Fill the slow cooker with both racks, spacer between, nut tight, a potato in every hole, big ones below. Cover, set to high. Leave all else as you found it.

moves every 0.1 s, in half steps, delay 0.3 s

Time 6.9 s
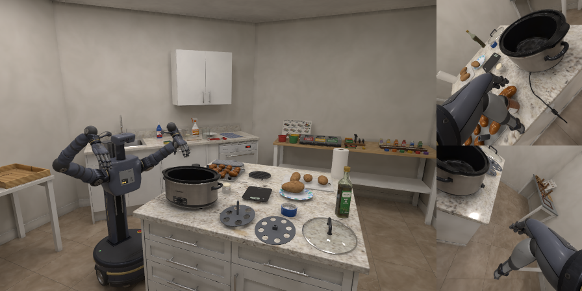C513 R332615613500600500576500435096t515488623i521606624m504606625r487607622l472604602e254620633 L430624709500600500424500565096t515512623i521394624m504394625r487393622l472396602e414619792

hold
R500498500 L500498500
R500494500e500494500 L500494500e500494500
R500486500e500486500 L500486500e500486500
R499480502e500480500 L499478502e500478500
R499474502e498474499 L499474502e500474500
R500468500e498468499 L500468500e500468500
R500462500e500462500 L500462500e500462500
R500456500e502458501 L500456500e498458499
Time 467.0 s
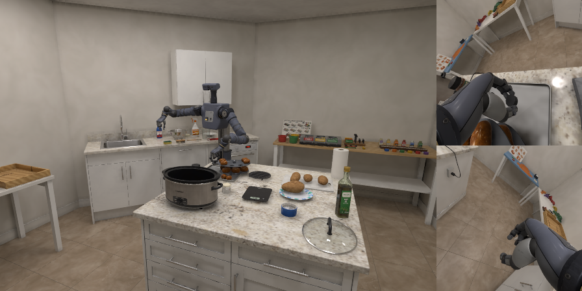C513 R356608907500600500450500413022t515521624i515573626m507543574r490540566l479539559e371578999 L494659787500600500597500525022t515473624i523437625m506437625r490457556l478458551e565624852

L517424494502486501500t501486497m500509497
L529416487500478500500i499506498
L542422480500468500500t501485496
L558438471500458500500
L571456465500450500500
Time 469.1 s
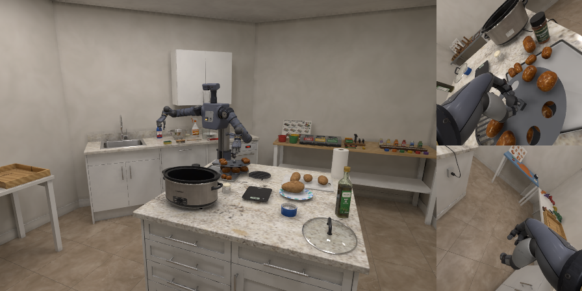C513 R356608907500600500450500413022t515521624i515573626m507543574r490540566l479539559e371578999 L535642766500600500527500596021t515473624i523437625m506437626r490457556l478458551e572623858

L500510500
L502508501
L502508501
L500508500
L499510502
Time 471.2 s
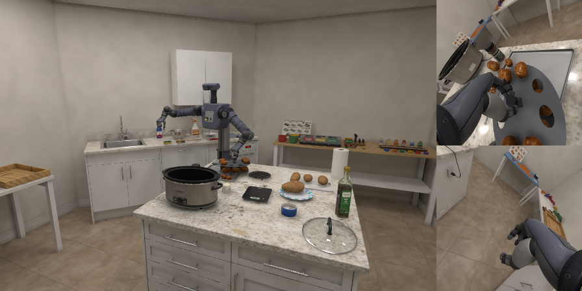C513 R356608907500600500450500413022t515521624i515573626m507543574r490540566l479539559e371578999 L535648767500600500592500539021t517473624i524437625m506437625r490457556l478458551e576614850

L500500500500572500500t500501500i500499500m500499500
L500500500498512499500t500502500i500498500m500498500
L500500500498452499500t499503500i500496500m500496500
L503500502500416500500t499503500i500496500m500495500
L503500502500400500500i500496500e550552577
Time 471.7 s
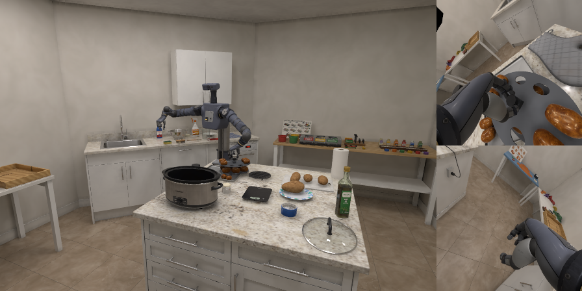C513 R355608907500600500450500413022t515521624i515573626m507543574r490540566l479539559e371578999 L535648766500600500593500463024t518476624i524436626m506437625r490457556l478458551e564601831

L502500501500396500500t499500500i500496500m500496500r500501504l500501503
L500500500500394500500
L498500499500394500500t499498500r500502507l501502506
L500500500499396502500t499499500i499500500l500501504e496544551
L500500500500396500500r500500504l500500503
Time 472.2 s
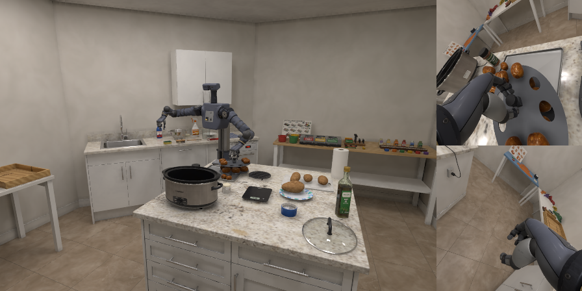C513 R356608907500600500450500413022t515521624i515573626m507543574r490540566l479539559e371578999 L536648767500600500590499544033t516478624i524430626m506431625r490458557l478459552e576611847

L500500500500394500500r500500502l500500502
L498500499500394500500r500500502
L497502498501396498500
L497502498501396498500r500500502l501500501
L498500499501396498500t500495500i500505500m500504500l501501502
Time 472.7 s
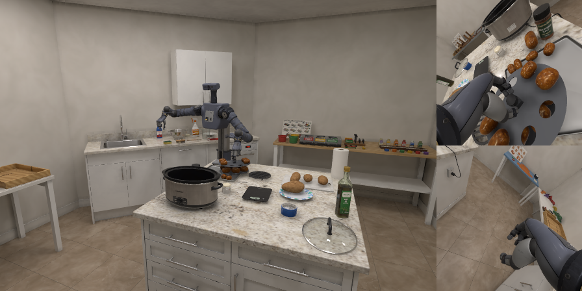C513 R356608907500600500450500413022t515521624i515573626m507543574r490540566l479539559e371578999 L536648767499600500512500599032t515477624i523430626m506430625r490459564l478460558e574622859

L497500501501406498500t500488500i500512500m500512500
L497500501502422497500t500495499i500503499m500502499l500500501
L497500501504452498500t501492497i500502498m500502498r500500498l500500498
Lt503486495i499504497m500503497r500500497
Lt503486496l501500497
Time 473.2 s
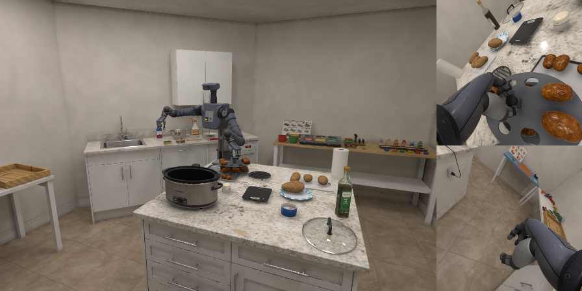C513 R356608907500600500450500413022t515521624i515573626m507543574r490540566l479539559e371578999 L536648767499600499428500569023t514473625i524435626m506435626r490459566l479461560e555630852

L501498498500500500500i499507499m500506499r500500497l501499497
L501498498t503487497r500500497
L501498498500506500500l500500498
L501500498500534500500r500500497l500500498
L500500500500566500500t504486496l500500498
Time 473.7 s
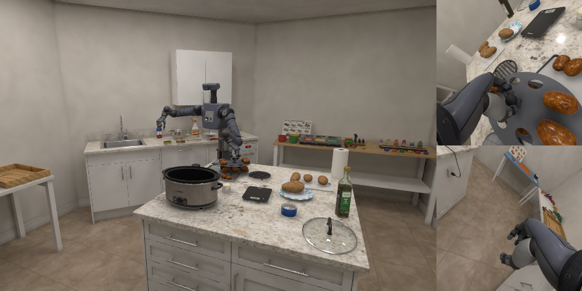C513 R356608907500600500450500413022t515521624i515573626m507543574r490540566l479539559e371578999 L535648767500600500419500558022t514472624i524435625m506435625r490459563l479460556e549630848

L502500501500590500500
L503500499500604500500r500499497l500499498
L501500498500608500500
L500500500500608500500t500486496m500503498l500499498
L500500500501608503500
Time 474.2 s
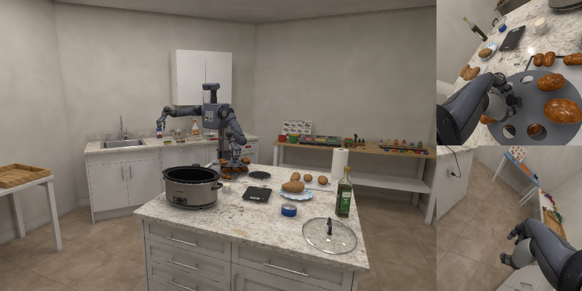C513 R356608907500600500450500413022t515521624i515573626m507543574r490540566l479539559e371578999 L536648767500600500460500592022t516472624i524435625m506436625r490459559l479460553e560629854

L501500498501608503500t499486496i499507498r500499499l500499499
L501498498499608502500e527454469
L501498498499608502500
L501500498500608500500
L499500497500608500500
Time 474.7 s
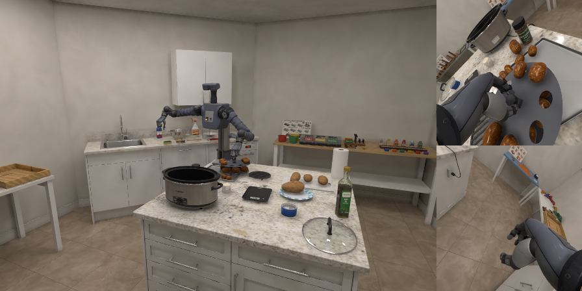C513 R356608907500600500450500413022t515521624i515573626m507543574r490540566l479539559e371578999 L536648767501600501557499582022t516472624i524434625m506435624r490458557l478459551e578618858

L499500497502602501500
L499500497502594501500t499487497r499499499
L501498498500588500500t499494499i499503499m500502500
L501498498500584500500t500501500i500501500m500499500r500501500
L501498498502540501500t500502500i500499500m500498500r501501500
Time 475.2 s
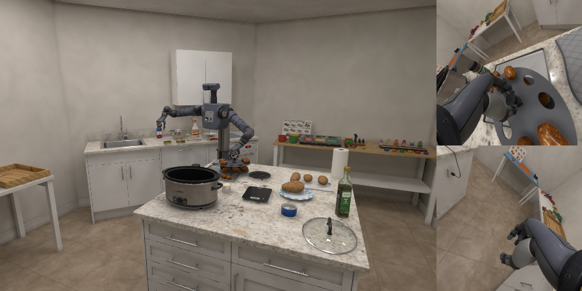C513 R356608908500600500450500413022t515521624i515573626m507543574r490540566l479539559e371578999 L536648766500600500600500498022t516472624i524434625m506435624r490458556l478458551e574605841

L500498500502474501500t500504500i500498500m500497500
L503500502501432498500m500498500
L504500505501418498500e563534567
L501500503500412500500t499501500i500498500m500499500r500502502l500501503
L499500502500402500500m500498501r499501506
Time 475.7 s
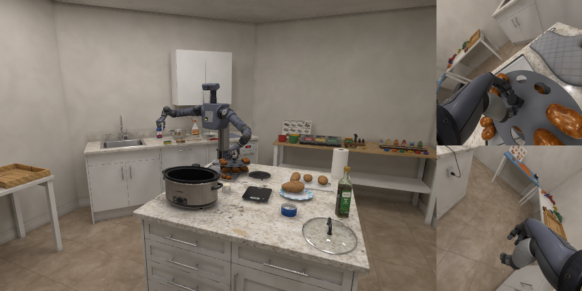C513 R355608907500600501450500413022t515521624i515573626m507543574r490540566l479539559e371578999 L535648766500600500596500473027t516475624i524432625m506433624r491458556l478458551e566600831

L499500502500396500500r499501505l501502506
L499500502499396502500t499501500m500498501l500501504e521542568
L500500500499396502500m500499500r500499504l500500503
L499500502500396500500l500500502
L499502502500398500500
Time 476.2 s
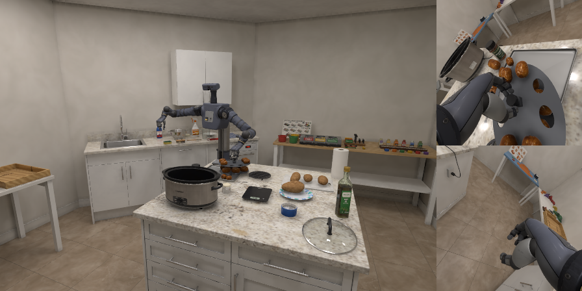C513 R355608907500600500450500413022t515521624i515573626m507543574r490540566l479539559e371578999 L536648766501600500581499558031t516476624i524430625m506431625r490460561l478460555e580609850

L498502499500396500500r500500502e457544498
L497502498503394499500l501500501
L497502498503392499500r500501501
L498502499501392498500t500497500i500503500m500503500r500501501l501501501
L499502502501400498500t500489500i500512500m500511500l500501501
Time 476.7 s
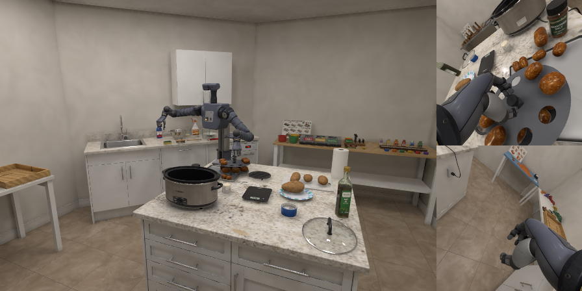C513 R356608907500600500450500413022t515521624i515573626m507543574r490540566l479539559e371578999 L536648766499600500497500600032t515477624i524430625m506430625r490459565l478460558e577620859

L497500501504416498500t500496500i500507500m500506500
L497500501504448498500t502496499i499500499m500499499r500500499
Lt503491497i499498498m500498498r500500497l500500498
Lt503488497i499501499m500502498l501500497
Lt502491498i500501499m500502499r500500497
